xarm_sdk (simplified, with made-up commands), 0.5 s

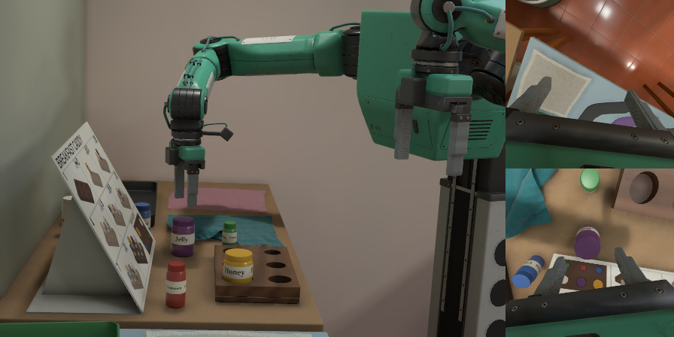R 531 -227 136, -1 0 -100, 0 100 0, 72. L 447 514 357, 0 0 -100, 0 100 0, 110. Base. Camera 1140 1409 547, -42 -89 -19, -91 42 4
right.set_servo_cartesian([531.3, -227.3, 135.6, 179.9, -0.4, 180.0])
right.set_gripper_position(557)
left.set_servo_cartesian([447.4, 514.1, 357.1, -180.0, 0.0, 180.0])
left.set_gripper_position(850)
base.move(0.0, 0.0, 0.0)

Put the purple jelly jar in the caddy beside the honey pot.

right.set_servo_cartesian([532.4, -234.1, 120.6, 180.1, -0.4, 180.0])
left.set_servo_cartesian([447.7, 514.6, 356.4, -180.0, 0.0, 180.0])
base.move(-0.1, 0.0, 0.0)
